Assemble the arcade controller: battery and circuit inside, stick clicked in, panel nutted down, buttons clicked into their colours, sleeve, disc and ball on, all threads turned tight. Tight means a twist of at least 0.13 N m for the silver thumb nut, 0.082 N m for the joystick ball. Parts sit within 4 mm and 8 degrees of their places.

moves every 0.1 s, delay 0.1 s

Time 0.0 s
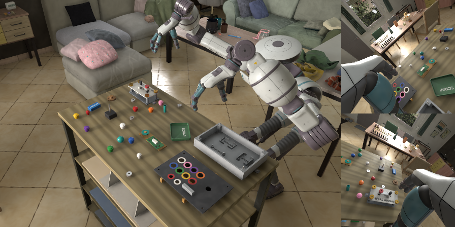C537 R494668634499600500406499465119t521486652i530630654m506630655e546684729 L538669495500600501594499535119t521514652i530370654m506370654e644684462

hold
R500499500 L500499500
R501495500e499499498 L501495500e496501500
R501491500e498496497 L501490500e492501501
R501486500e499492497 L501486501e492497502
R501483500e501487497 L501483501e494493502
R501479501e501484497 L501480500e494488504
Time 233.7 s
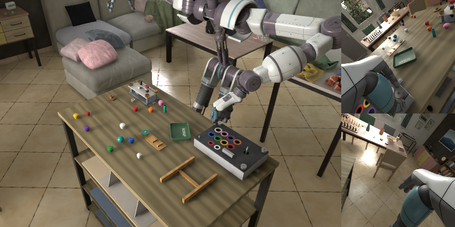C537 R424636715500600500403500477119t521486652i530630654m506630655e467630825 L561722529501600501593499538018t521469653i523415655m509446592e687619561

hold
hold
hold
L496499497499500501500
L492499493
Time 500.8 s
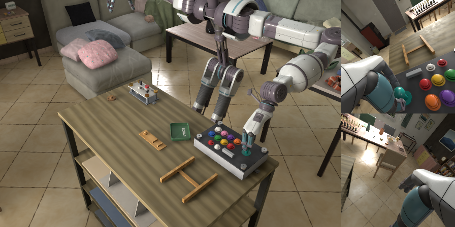C537 R424636715500600500403500477119t521486652i530630654m506630655e467630825 L583714478500600500562500578017t522469653i523417655m509446590e690632563

L501500500500517500500
L501500500500519501500
L500499500500521501500
L500499500500521500500
L500499500501522500500
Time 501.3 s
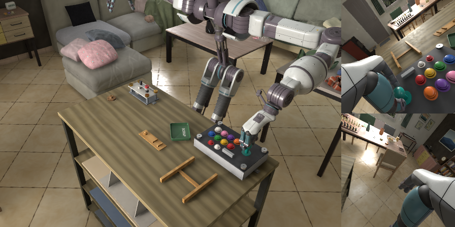C537 R424636715500600500403500477119t521486652i530630654m506630655e467630825 L583714478500600499584500554017t522469653i523417655m509446590e690632562

L500500500501522500500
L500500500500523500500
L501500500500523500500
L501500500500523500500
L501500500500524500500
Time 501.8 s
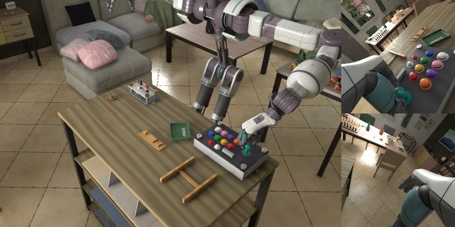C537 R424636715500600500403500477119t521486652i530630654m506630655e467630825 L583714478500600500598500518017t522469653i523417655m509446590e685633558

L500500500500525500500t500499500
L501500499500526500500
L500501499500528499500
L500500499500530499500
L500501500500533499500
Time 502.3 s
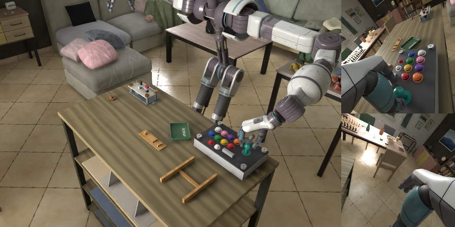C537 R424636715500600500403500477119t521486652i530630654m506630655e467630825 L583714477499600499596500471016t522468653i523417655m509446590e676634550

L501501500500536499500
L500501500500540499500
L500500499500543499500e459501473
L500500499500547498500
L500499498500550498500
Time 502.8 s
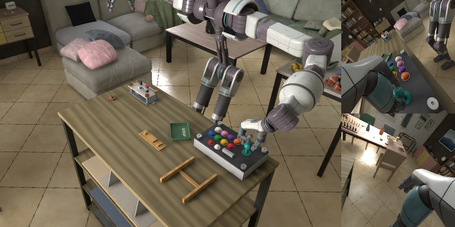C537 R424636715500600500403500477119t521486652i530630654m506630655e467630825 L583714477498600499555500416016t522468653i523416655m509446590e659635539

L500501499500553498500e457500479
L499500499499554498500
L499500499499554498500
L499500499499551498500e477497491
L500500499499534498500
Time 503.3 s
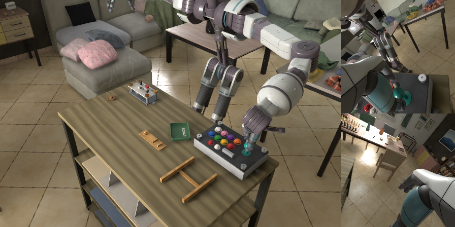C537 R424636715500600500403500477119t521486652i530630654m506630655e467630825 L583714478498600501467500405016t522468653i523416655m509446590e643635532

L500499499499515498500
hold
hold
hold
Lt500501500i500502500
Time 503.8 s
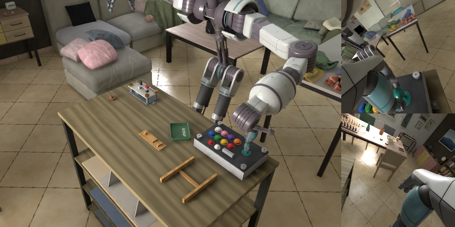C537 R424636715500600500403500477119t521486652i530630654m506630655e467630825 L583714477500600500455500411016t522468653i523416655m509446590e641635531

L499500500500498499500t500502500i500499500m500500501
L500501500500494499500t500503500i500497500m500500502
L500501500500487500500t500503500i500496500m500500503
L501501499500470500500
L501500500500454500500
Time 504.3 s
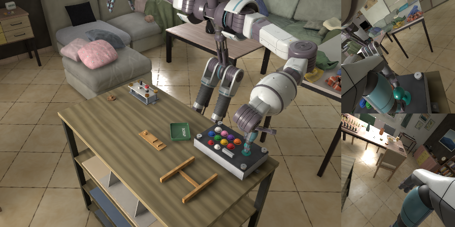C537 R424636715500600500403500477119t521486652i530630654m506630655e467630825 L583714477501600500474500403021t521471653i523413655m509446593e642635532

L502500500500445500500e528501511
L502500500500443501500
L501500501500443502500
L501499501499443502500
L501499501499444501500
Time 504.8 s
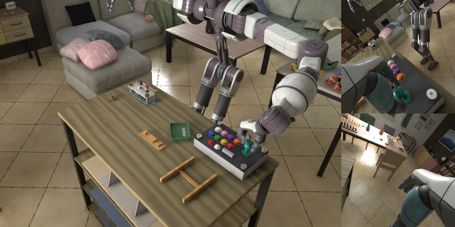C537 R424636715500600500403500477119t521486652i530630654m506630655e467630825 L583715477502600500564498423022t521472653i523412655m509446593e660636540

L501499501500445502500
L501499501500449502500
L501499501499453502500
L500500501499458502500e535498529
L500499501499462502500
